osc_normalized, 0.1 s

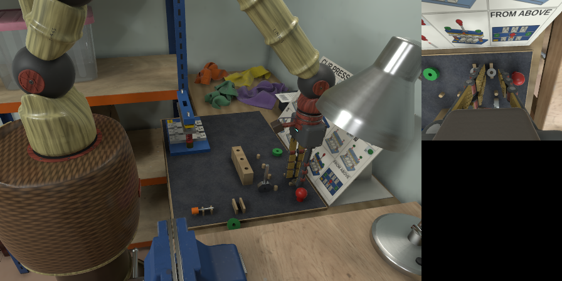R 647 -108 5, 0 0 -100, 4 -100 0, 29. Camera 309 -720 551, 13 83 -55, 99 -15 0

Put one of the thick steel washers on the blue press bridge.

[0.000, 0.000, 0.010, 0.000, 0.000, 0.000, 0.56]
